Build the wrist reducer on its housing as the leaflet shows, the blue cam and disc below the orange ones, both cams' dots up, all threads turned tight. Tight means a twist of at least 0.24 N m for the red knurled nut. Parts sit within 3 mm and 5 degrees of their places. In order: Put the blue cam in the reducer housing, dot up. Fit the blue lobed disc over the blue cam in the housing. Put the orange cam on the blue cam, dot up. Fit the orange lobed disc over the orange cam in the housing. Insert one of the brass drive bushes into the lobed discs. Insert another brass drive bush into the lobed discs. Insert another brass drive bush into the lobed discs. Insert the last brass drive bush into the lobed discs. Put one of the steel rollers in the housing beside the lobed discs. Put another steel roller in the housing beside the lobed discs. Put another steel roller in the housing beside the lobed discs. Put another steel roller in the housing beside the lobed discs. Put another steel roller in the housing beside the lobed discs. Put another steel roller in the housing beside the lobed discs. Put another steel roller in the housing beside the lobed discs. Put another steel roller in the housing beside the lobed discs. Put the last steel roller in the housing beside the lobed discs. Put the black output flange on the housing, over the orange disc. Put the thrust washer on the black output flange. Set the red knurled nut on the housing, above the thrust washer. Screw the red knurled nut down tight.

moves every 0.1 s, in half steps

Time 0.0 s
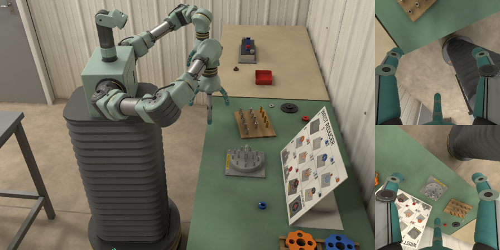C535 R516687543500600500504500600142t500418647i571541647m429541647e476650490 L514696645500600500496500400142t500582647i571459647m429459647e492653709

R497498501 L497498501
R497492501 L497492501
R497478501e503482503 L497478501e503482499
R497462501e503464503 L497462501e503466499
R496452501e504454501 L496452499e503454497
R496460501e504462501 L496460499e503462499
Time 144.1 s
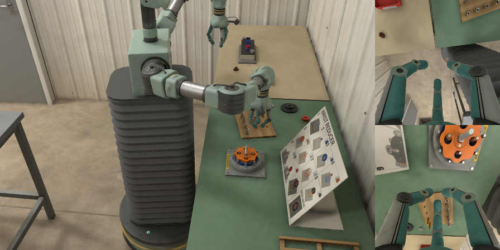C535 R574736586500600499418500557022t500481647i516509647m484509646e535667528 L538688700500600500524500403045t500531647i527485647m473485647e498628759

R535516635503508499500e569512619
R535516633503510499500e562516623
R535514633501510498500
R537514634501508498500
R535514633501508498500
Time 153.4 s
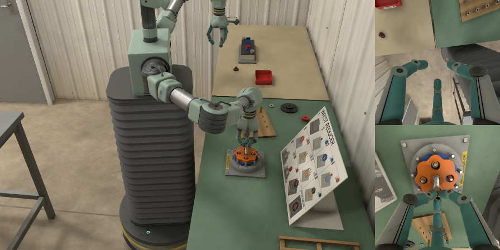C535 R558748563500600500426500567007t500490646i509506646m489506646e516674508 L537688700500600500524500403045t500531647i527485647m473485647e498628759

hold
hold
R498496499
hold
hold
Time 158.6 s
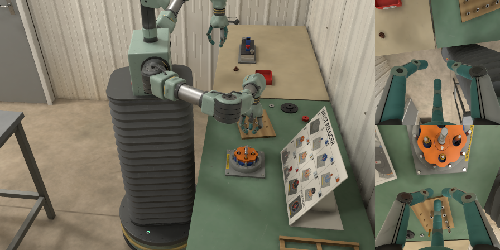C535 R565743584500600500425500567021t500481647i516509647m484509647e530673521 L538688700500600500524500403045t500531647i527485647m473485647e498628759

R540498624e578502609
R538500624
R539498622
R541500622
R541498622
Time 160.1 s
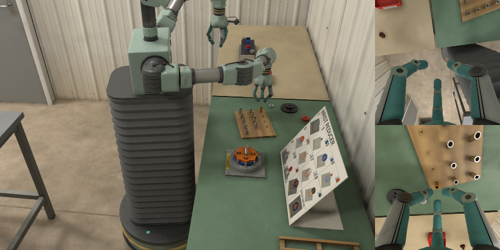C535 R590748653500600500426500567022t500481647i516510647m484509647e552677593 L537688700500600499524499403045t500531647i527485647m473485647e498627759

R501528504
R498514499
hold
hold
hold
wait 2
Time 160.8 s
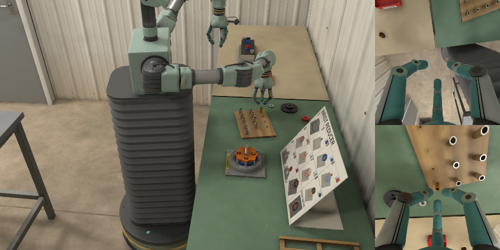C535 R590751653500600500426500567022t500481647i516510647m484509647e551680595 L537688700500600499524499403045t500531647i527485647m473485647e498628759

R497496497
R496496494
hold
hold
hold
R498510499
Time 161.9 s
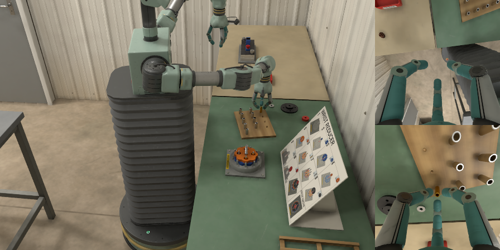C535 R590758653500600500426500568021t500482647i516509647m484509647e551685596 L537688700500600499524499403045t500531647i527485647m473485647e498628759

Ri496497500
R497504497500498500500t500505500i495497500m505498500
Rt500505500i495497500m505497500
R496498499500496500500t500505500i495497500m505497500
Rt500501500i497498500m501499500
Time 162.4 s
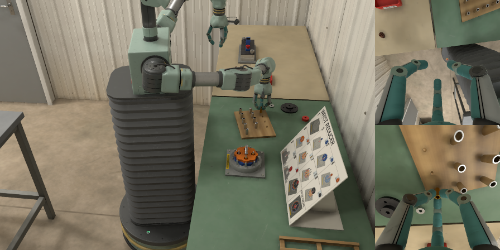C535 R590760653500600500426500567009t500488648i511506648m489507648e551686596 L537688700500600499524499403045t500531647i527485647m473485647e498628759

R496494499t500504497i494497496m506496496
R497478497t500508495i489494493m511494493
R497456495t500512494i486492491m515492491
R494438486501502498500
R488434473
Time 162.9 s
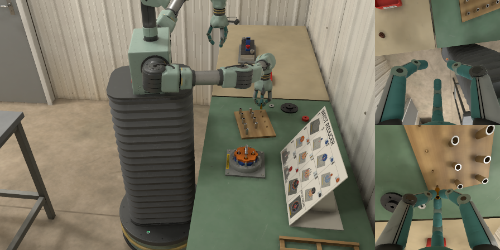C535 R590754653500600500425500566007t500489646i510506647m490506647e551682595 L537688700500600499524499403045t500531647i527485647m473485647e498628759

R476446450500502500500t500510495
R468458429
R457472404
R452476388
R449480379
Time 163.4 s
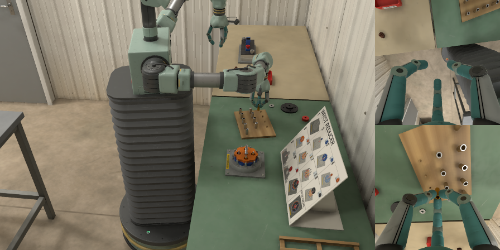C535 R583745635501600500426501567007t500489646i510506647m490506647e552676575 L537688700500600499524499403045t500531647i527485647m473485647e498628759

R447480376
R447480376
R445480377
R447480378
R447480378
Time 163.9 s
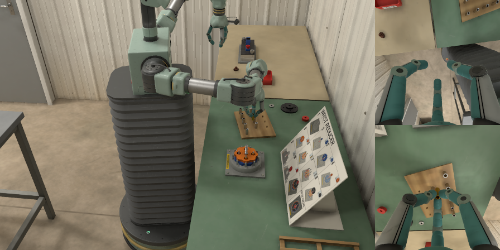C535 R571741609501600500426501567007t500489646i510506647m490506647e546672546 L537688700500600499524499403045t500531647i527485647m473485647e498628759

R447480378
R447480378
R447480378
R447480378
R447480378
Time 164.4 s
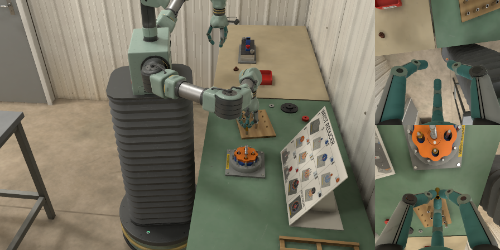C535 R560738582500600500426500567007t500489646i510506647m490506647e531669522 L537688700500600499524499403045t500531647i527485647m473485647e498628759

R446480380
R450480387
R455486399
R465502419
R473520441
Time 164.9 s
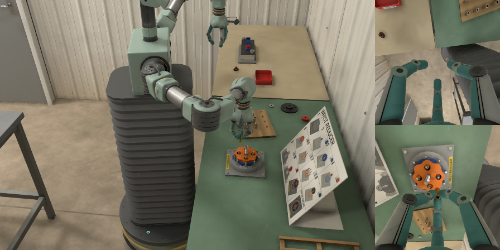C535 R550736560500600500426500567007t500489646i510506647m490506647e510668504 L537688700500600500524500403045t500531647i527485647m473485647e498628759

R484536464
R491540482
R496530494
R496514499
hold
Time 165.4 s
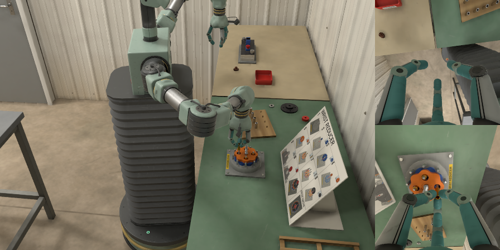C535 R549742557500600500426500567007t500489646i510506647m490506647e506672502 L538688700500600500524500403045t500531647i527485647m473485647e498628759

hold
hold
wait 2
R501498504
hold
hold
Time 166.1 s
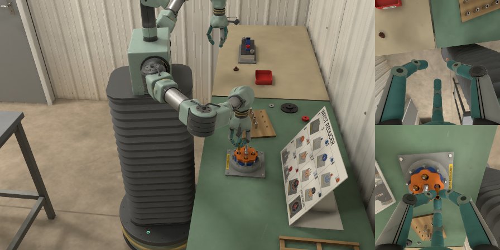C535 R549742557500600500426500567007t500489646i510506647m490506647e507672502 L537688700500600500524500403045t500531647i527485647m473485647e498628759

hold
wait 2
R497500501499500502500
R497502501
R499508502
R499510502499500502500
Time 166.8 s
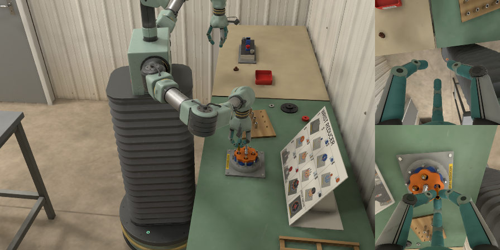C535 R549743557499600500426500567007t500489646i510506647m490506647e507672502 L537688700500600500524500403045t500531647i527485647m473485647e498628759

R498512499
R498512499
R498512499
R497510501
R497510501
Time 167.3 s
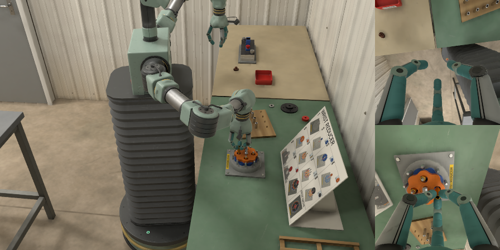C535 R549746557498600499426499567007t500489646i510506647m490506647e508673503 L537688700500600500524500403045t500531647i527485647m473485647e498628759

R497512501
R497512501
R497512501
R497512501
R497512501
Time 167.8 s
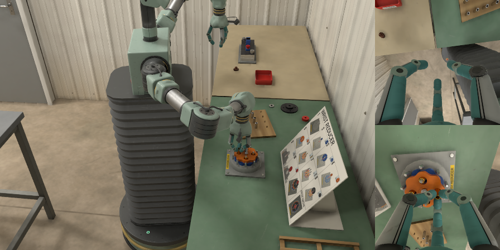C535 R549749557498600499426499567007t500489646i510506647m490506647e508675503 L537688700500600500524500403045t500531647i527485647m473485647e498628759

R497512501
R497512501
R497512501
R497510501
R497506501
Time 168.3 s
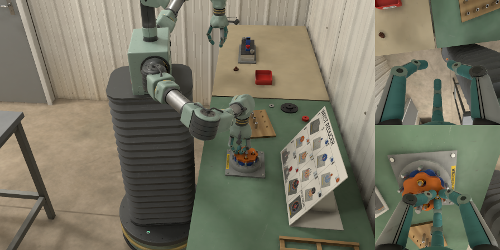C535 R549753557498600499426499567007t500489646i510506647m490506647e509676503 L537688700500600500524500403045t500531647i527485647m473485647e498628759

hold
hold
Rm513491492
hold
Rt500507496i490494494m509494494
Rt500502499i497498499m503499499
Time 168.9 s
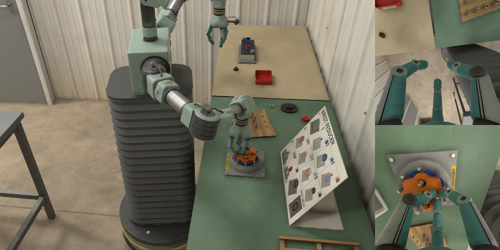C535 R549753557498600499426499567007t500489646i510505647m490505647e509676503 L537688700500600500524500403045t500531647i527485647m473485647e498628759

R497498501500498500500t500499500i501500500m500501500
Rt500498500i502501500m498502500
R498494499t500497500i503502500m497502500
R498476499t500497500i503502500m497502500
R497456501501500498500i503502500
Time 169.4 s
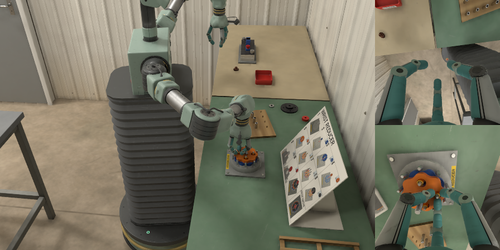C535 R549752557498600499425499566014t500485647i513507647m487508647e509676503 L537688700500600500524500403045t500531647i527485647m473485647e498628759

R499438504
R501428509t500499500m499500500
R503426516
R506432527501498498500t500496500i502502500m497502500e520466515
R510442541501496498500
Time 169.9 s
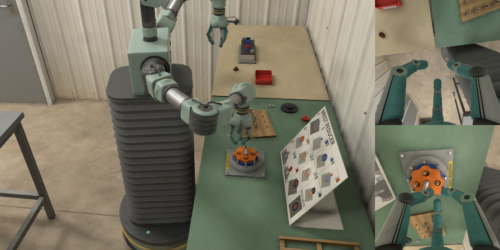C535 R550738559499600500425500566019t500482647i515509647m485509647e509670503 L537688700500600500524500403045t500531647i527485647m473485647e498628759

R516458555501490498500
R522480576500476500500
R527504593500464500500
R531528607500460500500
R532542609500462500500
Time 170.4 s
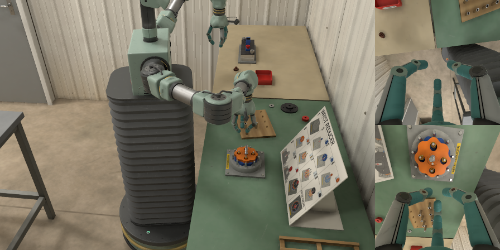C535 R555735576500600500414500552024t500480647i517510647m483510647e523667514 L537688700500600500524500403045t500531647i527485647m473485647e498628759

R532552611500466500500
R530554608500466500500
R529554606501468498500
R528550597501470498500e561526593
R522540581503476499500
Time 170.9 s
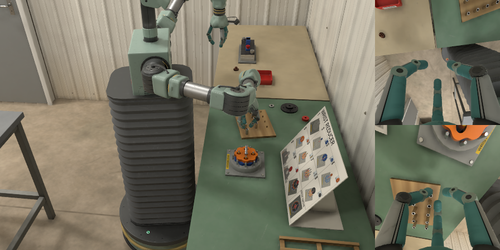C535 R563747599500600499404500529024t500480647i517510647m483510647e540674534 L537688700500600500524500403045t500531647i527485647m473485647e498628759

R517528560503482499500
R509514532
R502506513501496498500
hold
R497498497
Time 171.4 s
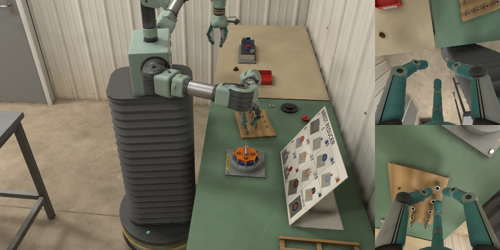C535 R565751607500600500402500521024t500480647i517510647m483510647e544676542 L537688700500600499524499403045t500531647i527485647m473485647e498628759

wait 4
R499498497
hold
hold
R497498497
hold
hold
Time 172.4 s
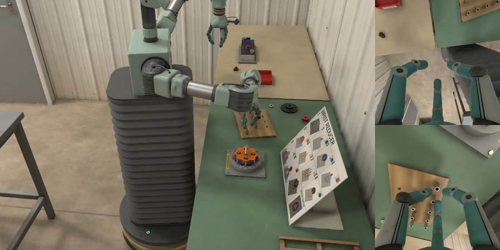C535 R565751606500600500402500521024t500480647i517510647m483510647e544676541 L537688700500600499524499403045t500531647i527485647m473485647e498628759

R498506499500494500500
R498520499500486500500
R500532500500484500500
R498536499500488500500
R498532499
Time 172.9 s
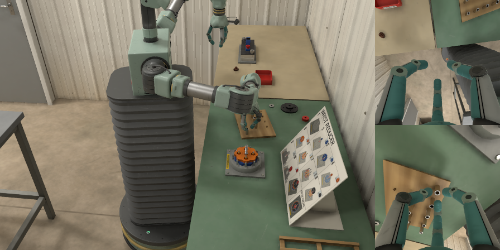C535 R565757607500600500401500513024t500480647i517510647m483510647e544678542 L537688700500600499524499403045t500531647i527485647m473485647e498628759

R496528499t500502500i499499500m501499500
R498518499t500506500i495497500m505497500
hold
Rt500506500i495497500m505497500
R498498499500498500500t500506500i495497500m505497500
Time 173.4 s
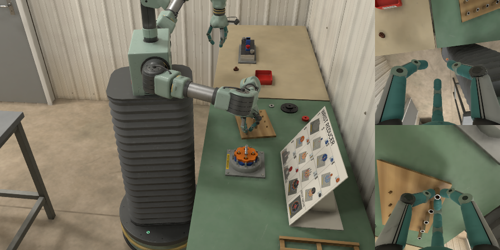C535 R566760607500600500401500513012t500486647i512507647m488508647e544681543 L537688700500600499524499403045t500531647i527485647m473485647e498628759

Rt500506499i495497499m505497499
Rt500503499i496498498m504497498
R496484499500498500500t500506496i491495494m509494494
R496462499t500510494i486492491m514492491
R497440495t500512494i486491491m515491491
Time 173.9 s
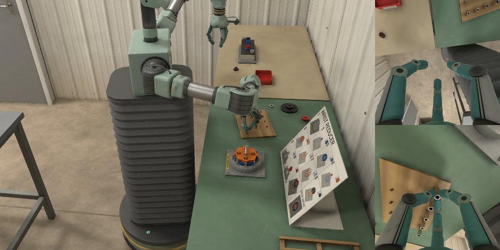C535 R565757607500600500401500511009t500488647i510506647m489506647e544679543 L537688700500600499524499403045t500531647i527485647m473485647e498628759

R496426486500502500500i486492492
R494426473500502500500t500511494m514492492
R492430460500500500500
R489440436500494500500
R483450408500488500500
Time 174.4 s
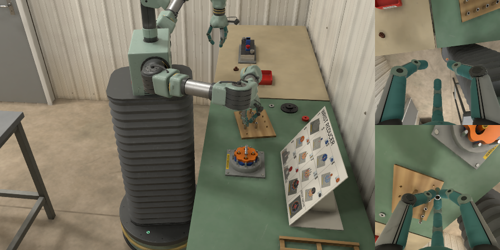C535 R564742599500600500401500510009t500488646i510506647m489507647e540670536 L537688700500600499524499403045t500531647i527485647m473485647e498628759

R480456384500484500500
R476460371500484500500
R476462366500484500500
R476464364499484502500
R476466366499484502500
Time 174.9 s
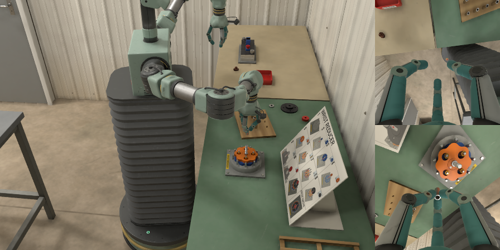C535 R560735574500600500400500499008t500488646i510506647m489507647e523664515 L537688700500600499524499403045t500531647i527485647m473485647e498628759

R478468367500484500500
R478478378498484499500
R482492393498484499500
R485512415498488499500e447506468
R489530436
